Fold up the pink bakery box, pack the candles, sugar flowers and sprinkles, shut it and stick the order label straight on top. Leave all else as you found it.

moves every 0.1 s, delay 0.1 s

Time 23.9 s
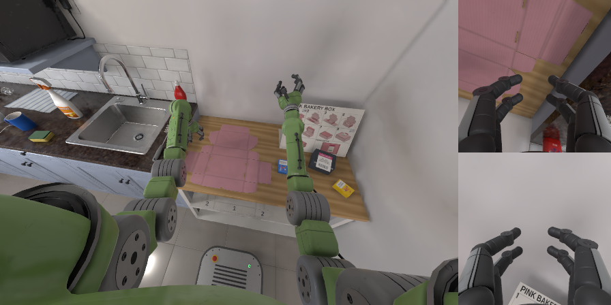C553 R561595423498485599567427490044t518470647i518530647m482530647r482470647e555612284 L447664407506597524401508492043t518530647i518471646m482471646r482530647e448611314

R451544506483479453500 L483490520504520506500i500499500m500499500
R458549500483479454500 L484489517504518506500
R467554493482478454500 L490492510503512505500
R476556488482478456500
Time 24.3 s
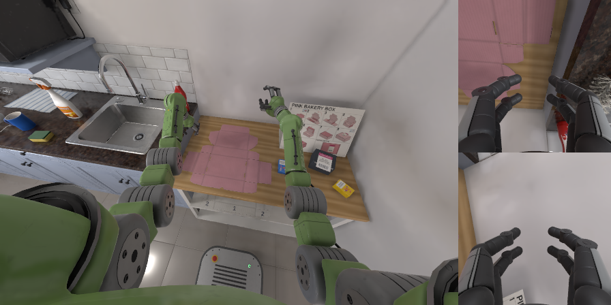C553 R543616424470520593505403522044t518470647i518530647m482530647r482470647e555612288 L441661414505596527401500517043t518530647i518470646m482470646r482530647e446605320

R487556483482478458500
R496553479482479460500e499483515
R505549475481479462500 Le500499502
R511545472481480465500
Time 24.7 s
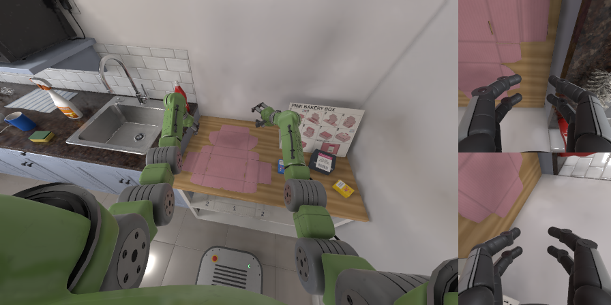C553 R540641416468560573443426536044t518470647i518530647m482530647r482470647e554608293 L441661415504596528402499518043t518530647i518470646m482470646r482530647e446605320

R518540470480480467500
R523532469480481468500
R527525469481483471500
R527520470482485475500
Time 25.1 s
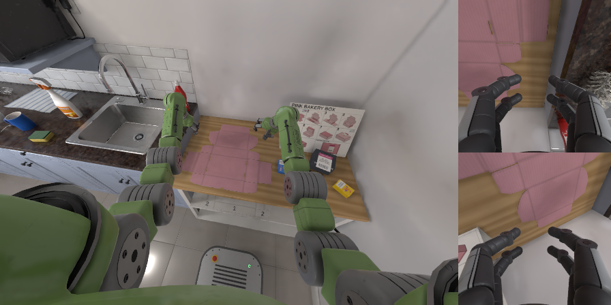C553 R549656403486588546409470530044t518470647i518530647m482530647r482470647e554603296 L441661414504596528402499518043t518530647i518470646m482470646r482530647e446605320

R526513472484486478500
R524509476486488481500
R515504485491494489500
hold
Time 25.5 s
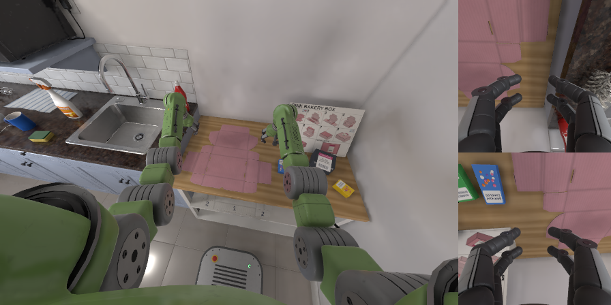C553 R559660394504596528402499517044t518470647i518530647m482530647r482470647e553600298 L441661414504596528402499518043t518530647i518470646m482470646r482530647e446605320

R501499498499500499500
hold
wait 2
R500499498 L501498497
R500499497
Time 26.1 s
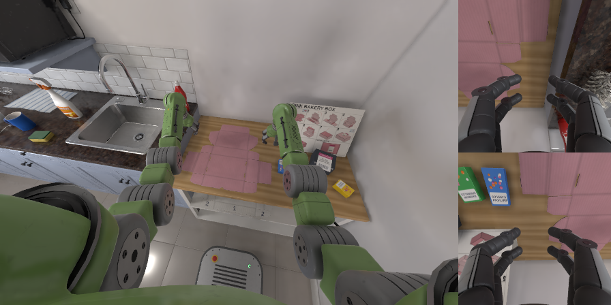C553 R559660393505596527401500517044t518470647i518530647m482530647r482470647e553600299 L441661414504596528402499518043t518530647i518470646m482470646r482530647e446605319

L501498497
hold
hold
hold
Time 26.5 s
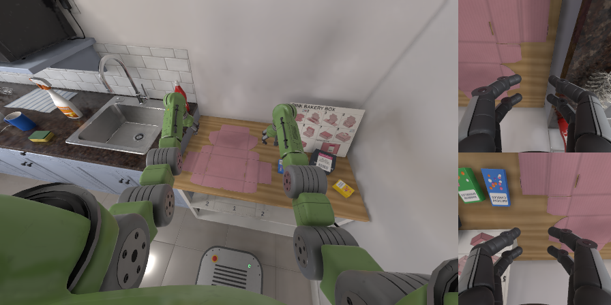C553 R559660393505596527402500517044t518470647i518530647m482530647r482470647e553600298 L441661414504596528402499518043t518530647i518470646m482470646r482530647e446606319

R500500498 L501500499
R500506498e500502502 L501505498e500505503
R501514498e500511502 L500513498e500514503
R501522498e501520502 L500522498e500521503
R501526499e501524502 L501526499e500523503
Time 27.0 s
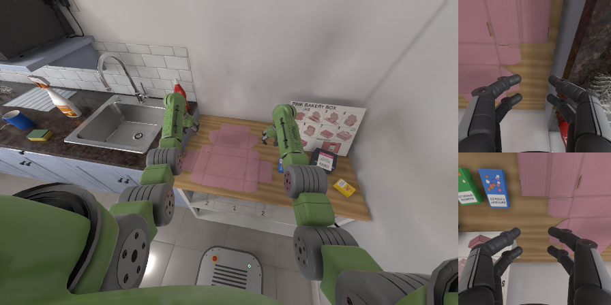C553 R559661393505596527402500517044t518470647i518530647m482530647r482470647e553599299 L441661414504596528402499518043t518530647i518470646m482470646r482530647e446606320

R500528499e500525502 L501528499e500523502
R500526499e500524502 L501526498e500523502
R500523499e500523502 L500523498500500500500e500522502
R501518498e500521502 L500517498e500521503
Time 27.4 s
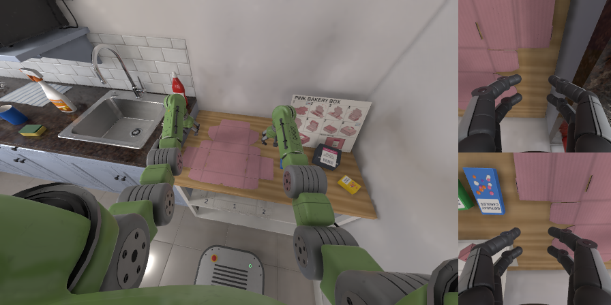C553 R559662393505596527402500517044t518470647i518530647m482530647r482470647e553600298 L441662414505596527402500518043t518530647i518470646m482470646r482530647e446606319

R501510498e500515502 L500509498e500514503
Re500505502
hold
hold
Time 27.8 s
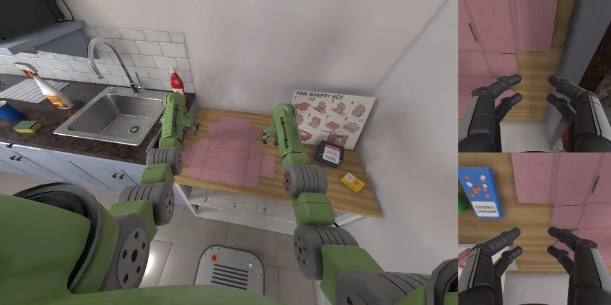C553 R559660393505596527402500517044t518470647i518530647m482530647r482470647e553599298 L441661414505596527402500518043t518530647i518470646m482470646r482530647e446606319

hold
hold
R501519498 L501518497
R501536497 L502535496500499500500
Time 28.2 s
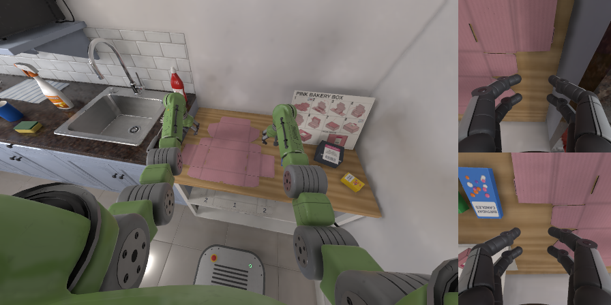C553 R559663393505596527402500517044t518470647i518530647m482530647r482470647e553600299 L441663414505596527402500518043t518530647i518470646m482470646r482530647e446607319

R501540497 L502539495
R501531498 L501530497
R501521498 L501521497
R500514497 L501513496
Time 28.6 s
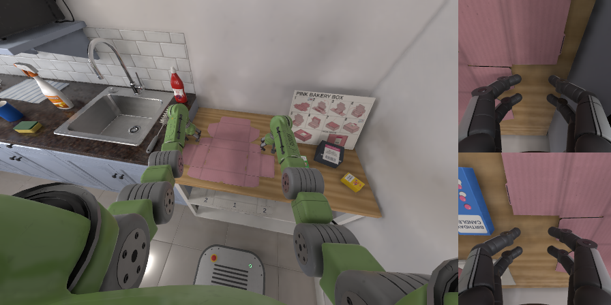C553 R559677393505596527402500517044t518470647i518530647m482530647r482470647e553604299 L441677413504596527401500517043t518530647i518470646m482470646r482530647e446609318

R496506495501499500500 L504505493
R492502490 L506502488
R493502481499500500500 L504502479499500500500
R496502472497500501500 L501502471497500500500
